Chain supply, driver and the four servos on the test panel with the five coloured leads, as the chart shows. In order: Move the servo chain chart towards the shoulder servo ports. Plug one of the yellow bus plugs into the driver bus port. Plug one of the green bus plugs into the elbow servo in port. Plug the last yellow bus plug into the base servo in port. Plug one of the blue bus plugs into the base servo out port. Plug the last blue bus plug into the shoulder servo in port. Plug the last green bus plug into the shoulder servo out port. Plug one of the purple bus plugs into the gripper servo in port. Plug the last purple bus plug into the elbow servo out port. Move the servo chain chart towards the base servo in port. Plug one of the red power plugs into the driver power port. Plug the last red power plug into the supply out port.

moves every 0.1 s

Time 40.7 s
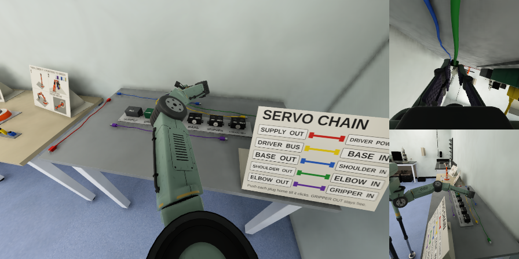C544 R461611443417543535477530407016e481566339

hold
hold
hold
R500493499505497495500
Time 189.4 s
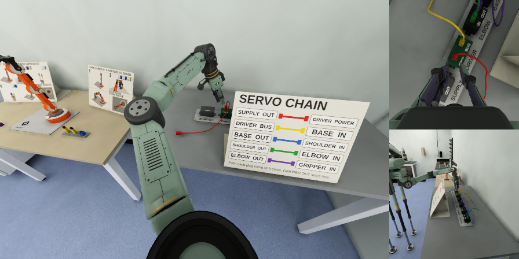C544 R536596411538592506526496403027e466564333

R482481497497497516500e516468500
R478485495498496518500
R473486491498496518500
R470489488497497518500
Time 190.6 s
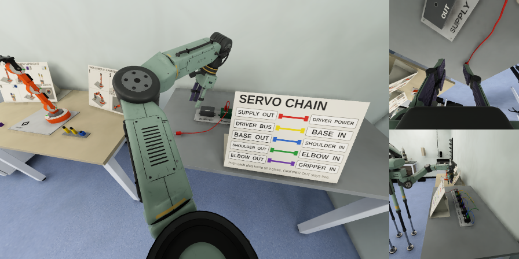C544 R503589395464593497538512408040e469541327

hold
hold
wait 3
R501500500
hold
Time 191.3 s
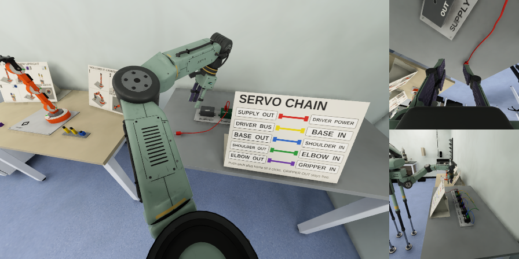C544 R503589395464593497538512408040e469541327

hold
hold
B497497500
B488490500
R501499499 B478481500
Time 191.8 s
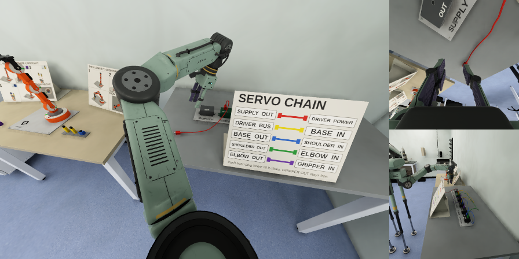C544 R503590395464593496538511408040e469541326

B474477500
B478481500
B489490500
hold
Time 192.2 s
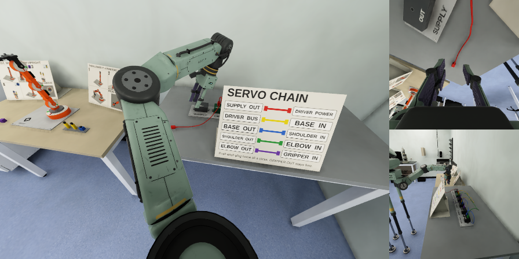C544 R503589395464593497538512408040e469541327

R499502502499500500500
hold
hold
hold
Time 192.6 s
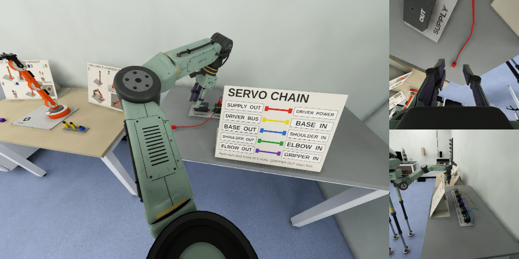C544 R503589395464593496538511408040e469542327

hold
R489503499499499507500
R478505498498497515500
R471508497498496518500
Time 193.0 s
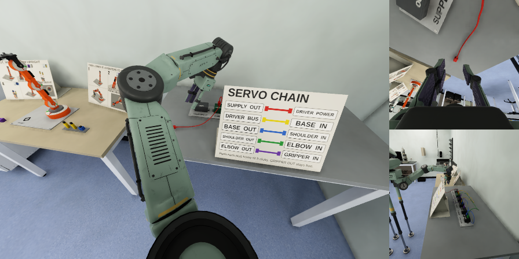C544 R497591394451587493539515409040e470542328

R467511496498496519500
R468515494497497518500e502501501
R473519492497497517500e504500502
R479524490498496518500e509502505
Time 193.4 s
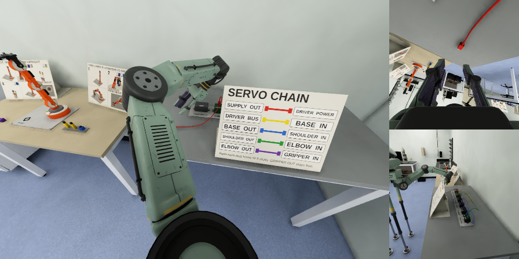C544 R484598391430570487539522410040e471542328

R488528489498496518500e516504508
R497524491497497518500e527502511
R503518493497497517500e534501511
R504509496499498510500e523500507
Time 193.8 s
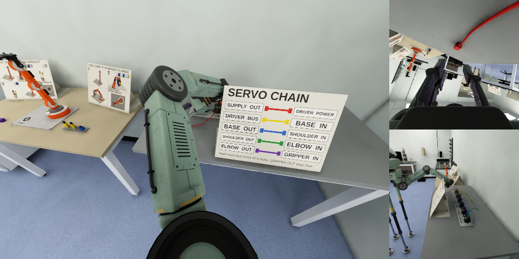C544 R483608388415550481536529411040e482543332

hold
R500500499500500500500
R500500500
hold
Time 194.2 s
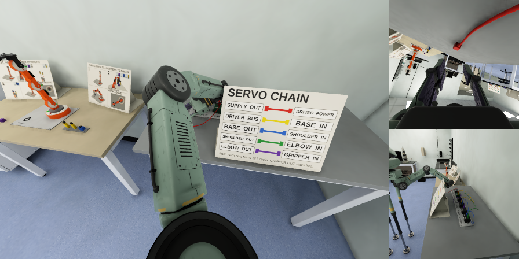C544 R483608388415549481536529411040e484543333

hold
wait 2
R499500501
hold
R500500500
